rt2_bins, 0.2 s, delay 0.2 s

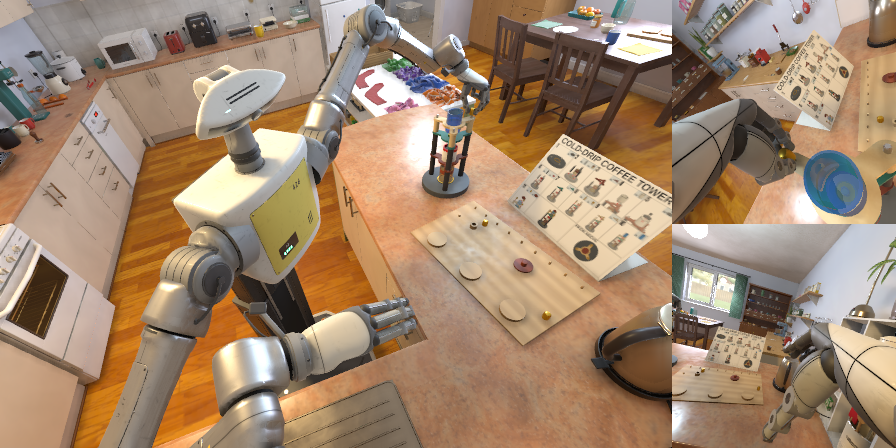R 410 -166 417, 18 61 -77, 74 43 52, 104, tips 9 -10 133, 25 112 135, 7 113 135, -11 113 131. L 406 799 333, 3 -3 -100, -99 -10 -2, 10, tips 16 -37 134, 26 -63 135, 6 -64 135, -11 -46 62. Base. Camera 529 -396 927, -40 58 -71, 88 45 -13

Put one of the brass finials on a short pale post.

0 128 128 128 128 128 128 0 128 128 128 128 128 128 128 128 128 128 128 128 128 128 124 128 128 128 255 128 131 129 128 127 129 128 127 129 128 128 128 128 128 128
